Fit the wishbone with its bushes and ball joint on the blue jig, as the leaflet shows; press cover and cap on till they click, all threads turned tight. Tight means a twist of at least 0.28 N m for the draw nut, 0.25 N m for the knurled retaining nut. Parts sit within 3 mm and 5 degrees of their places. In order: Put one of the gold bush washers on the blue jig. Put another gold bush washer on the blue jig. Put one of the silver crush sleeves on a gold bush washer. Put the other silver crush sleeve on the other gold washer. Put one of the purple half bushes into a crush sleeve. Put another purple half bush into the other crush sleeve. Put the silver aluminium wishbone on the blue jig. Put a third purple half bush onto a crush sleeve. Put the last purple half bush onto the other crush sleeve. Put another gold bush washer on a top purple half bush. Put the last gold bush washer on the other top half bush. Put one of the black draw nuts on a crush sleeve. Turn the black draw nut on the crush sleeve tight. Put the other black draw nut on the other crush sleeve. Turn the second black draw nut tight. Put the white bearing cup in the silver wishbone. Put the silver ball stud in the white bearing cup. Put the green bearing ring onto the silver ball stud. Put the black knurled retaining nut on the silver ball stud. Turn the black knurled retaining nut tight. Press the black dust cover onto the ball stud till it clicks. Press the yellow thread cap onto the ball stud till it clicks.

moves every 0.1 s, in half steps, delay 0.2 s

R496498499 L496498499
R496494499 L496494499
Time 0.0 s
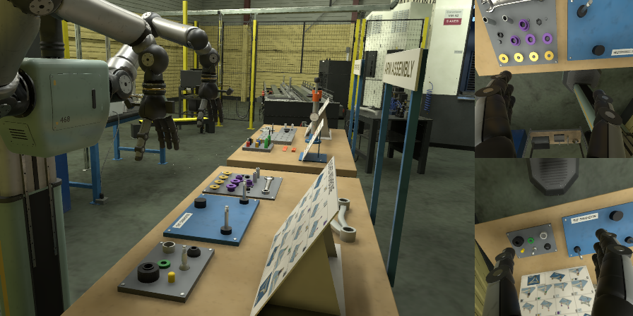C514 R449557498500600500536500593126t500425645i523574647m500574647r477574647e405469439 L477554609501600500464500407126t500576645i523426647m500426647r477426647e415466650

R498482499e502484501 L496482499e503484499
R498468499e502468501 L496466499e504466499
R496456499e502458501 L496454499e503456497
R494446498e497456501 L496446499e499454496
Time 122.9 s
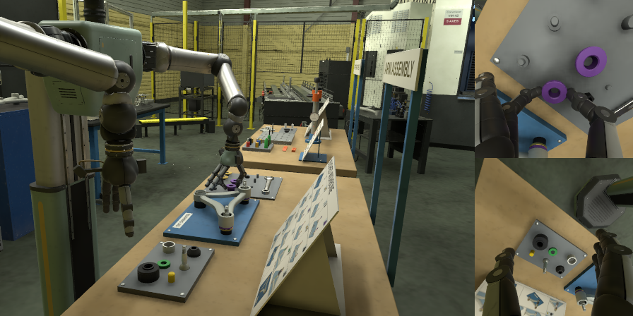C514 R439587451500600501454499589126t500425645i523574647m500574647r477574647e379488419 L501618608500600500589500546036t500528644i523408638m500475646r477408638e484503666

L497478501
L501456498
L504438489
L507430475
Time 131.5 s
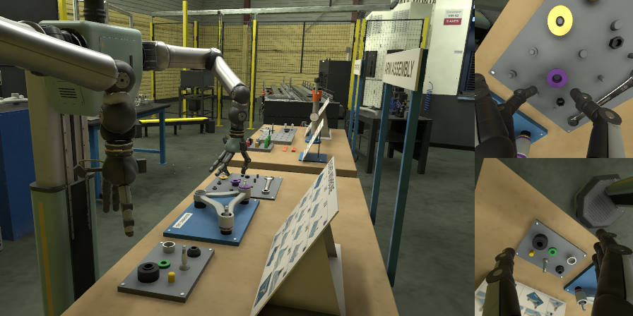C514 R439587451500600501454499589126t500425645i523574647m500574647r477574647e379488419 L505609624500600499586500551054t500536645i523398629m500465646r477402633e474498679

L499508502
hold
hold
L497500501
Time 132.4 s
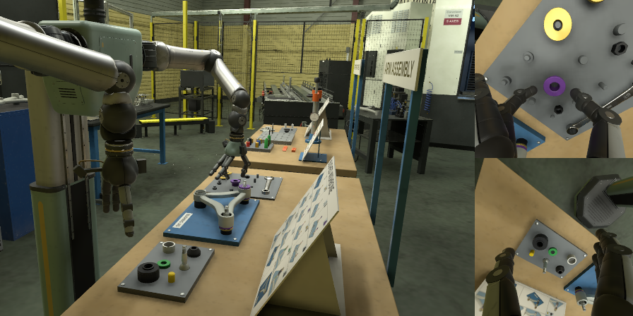C514 R439587451500600501454499589126t500425645i523574647m500574647r477574647e379488419 L505612625500600500586500551054t500536645i523398629m500465646r477402633e474499679

hold
hold
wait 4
L499510504
L501522504
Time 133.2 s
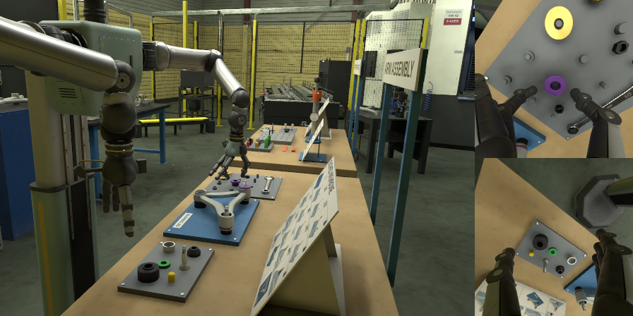C514 R439587451500600501454499589126t500425645i523574647m500574647r477574647e379488419 L505612625500600500586500551054t500536645i523398629m500465646r477402633e475499678

L501524504e505522491
L501520503e501522496
L497512501
hold
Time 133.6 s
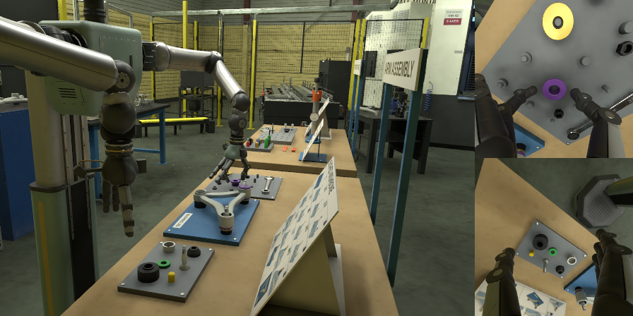C514 R439587451500600501454499589126t500425645i523574647m500574647r477574647e379488419 L506617625500600500586500551054t500536645i523398629m500465646r477402633e475502678

hold
Lt500499500m500501500
Lt500495500m500505500
Lt500492500m500508500
Lt500490500m500510500
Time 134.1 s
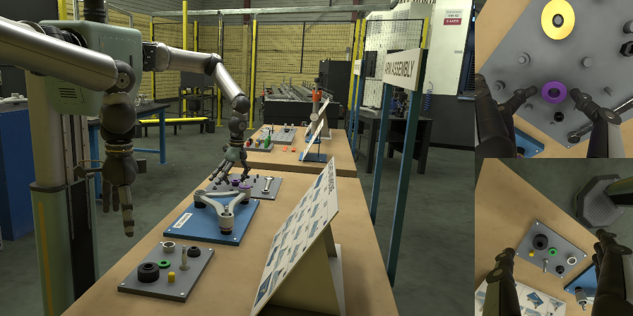C514 R439587451500600501454499589126t500425645i523574647m500574647r477574647e379488419 L506618625500600500586500551051t500535645i523398629m500466646r477402633e475503678

Lt500497500m500505500r500496496
Lm500500501r500495496
Lt500498499m500503499
Lt500494499i500502502m500509498r500498498
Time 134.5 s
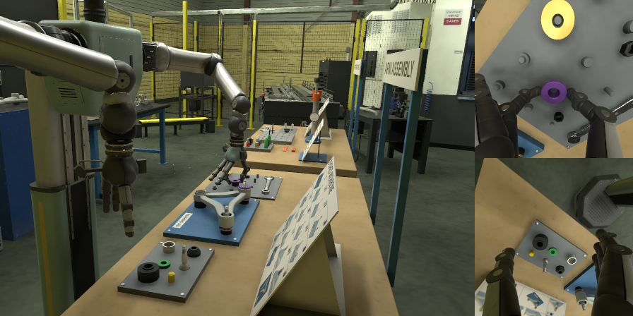C514 R439587451500600501454499589126t500425645i523574647m500574647r477574647e379488419 L506618625500600500586500551039t500530645i523398629m500472647r477402633e475503678

Lt500490498i500506505m500514496r500503502
Li500507506r500507505
Lt500490498i500507505m500514496r500506505
Lt500491498i500506505r500503502
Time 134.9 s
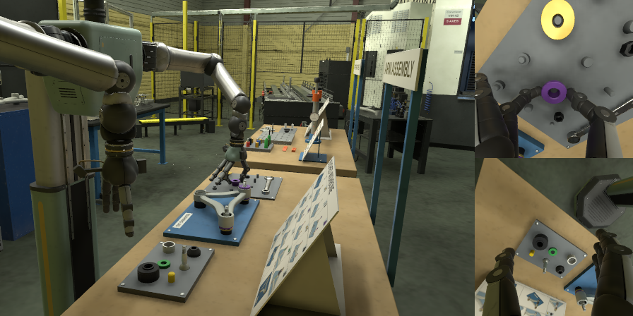C514 R439587451500600501454499589126t500425645i523574647m500574647r477574647e379488419 L506618625500600500586500551036t500528645i523402633m500474646r477406637e475503678

Li500507505r500501501
Li500507504r500501501
Li500505503r500503502
L498494499i500505503r500502501
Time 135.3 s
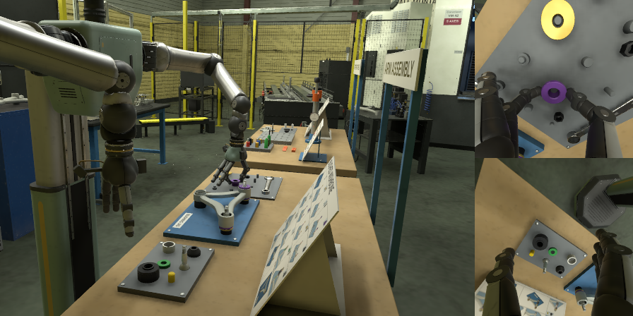C514 R439587451500600501454499589126t500425645i523574647m500574647r477574647e379488419 L506618625500600500586500551036t500527645i523410639m500474646r477409639e475503678

L498474499i500506503
L499452497
L499434485
L499430468i500504502
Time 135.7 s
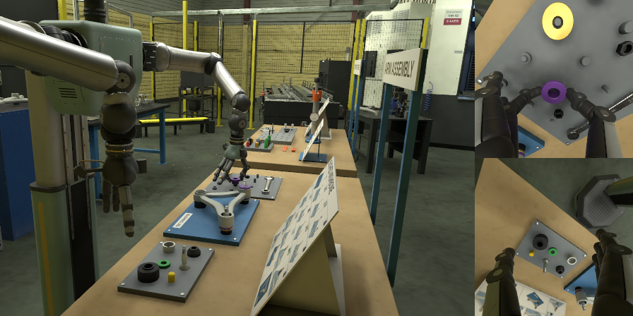C514 R439587451500600501454499589126t500425645i523574647m500574647r477574647e379488419 L506613625500600500586500551036t500527645i523418643m500474646r477416643e474501679

L497444439
L497464416502502501500e553484443
L496476401e562486424
L497480397e558490417
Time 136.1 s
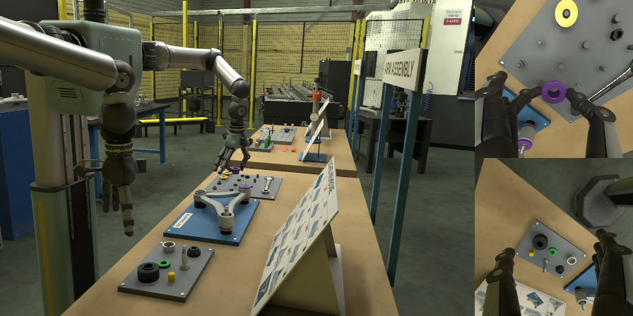C514 R439587451500600500454500589126t500425645i523574647m500574647r477574647e379488419 L505601613500600500586500550036t500527645i523421645m500474646r477416643e479497673

L494480394500502500500
L493480395
L493480395
L495482396
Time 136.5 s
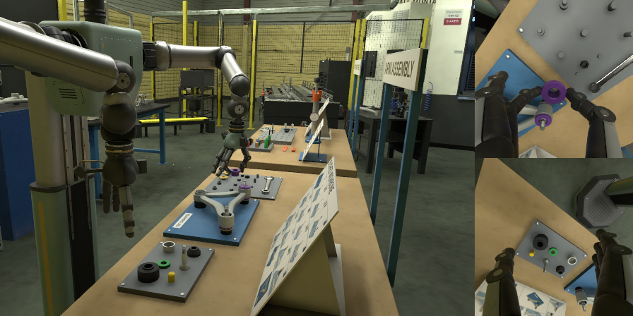C514 R439587451500600501454499589126t500425645i523574647m500574647r477574647e379488419 L504597590500600500587500550036t500527645i523421645m500474646r477416643e490495655

L498482395500502500500e531490396
L496482394e525472390
L495480396499502497500e517470395
L495480398e509480399
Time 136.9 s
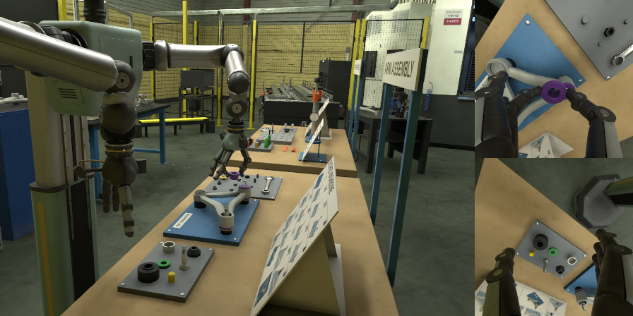C514 R439587451500600501454499589126t500425645i523574647m500574647r477574647e379488419 L503593566499600501587500549036t500527645i523421645m500474646r477416643e497492633

L495480398e501476392
L497480397e494476389
L497480397498502499500e488486398
L497480397
